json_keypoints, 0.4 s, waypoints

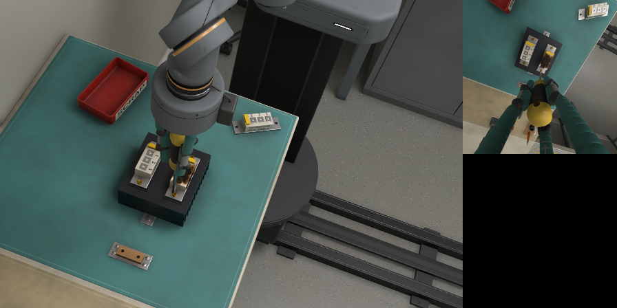R 573 -77 1040, -1 -2 -100, -92 40 0, 28. Base. Camera 1113 78 1915, -55 -7 -83, -33 93 14
{"arm": {"points": [573.6, -75.4, 1159.8, 595.0, -86.8, 1039.8, 550.6, -67.6, 1039.8]}, "base": [0.0, 0.0, 0.000]}

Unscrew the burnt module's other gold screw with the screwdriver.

{"arm": {"points": [573.1, -72.8, 1154.9, 590.0, -64.7, 1034.7, 553.8, -81.2, 1035.0]}}
